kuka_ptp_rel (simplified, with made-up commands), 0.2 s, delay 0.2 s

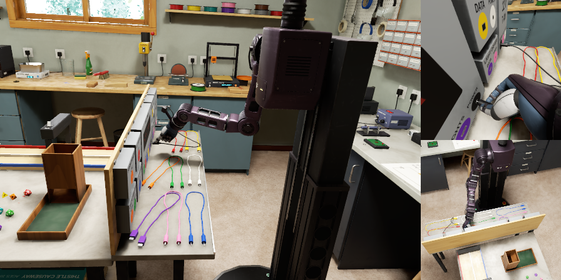R joints -2 15 15 98 0 -64 99, 460 -360 79, 63 27 -73, 0 -94 -34, 0, tips 18 30 104, 14 48 105, 6 38 52, -8 36 47, -18 35 43. Torso joints 788. Base. Camera 358 909 611, -10 -92 -38, -100 8 6

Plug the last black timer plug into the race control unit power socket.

PTP_REL {A1 0.11, A2 -0.05, A3 -0.01, A4 0.10, A5 -0.06, A6 -0.19, A7 -0.03}
GRIP(0.0)
